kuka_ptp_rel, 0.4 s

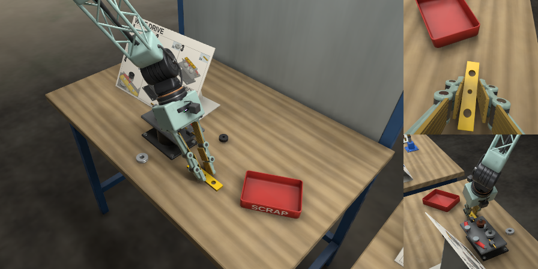R joints 12 52 97 -58 39 -53, 830 -354 31, 0 -54 -84, -100 0 0, 27. Torso joints 155. Camera 350 -854 802, 51 54 -67, 73 -69 0

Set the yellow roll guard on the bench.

PTP_REL {A1 -0.02, A2 0.02, A3 0.04, A4 -0.20, A5 0.01, A6 0.18}
GRIP(43.2)
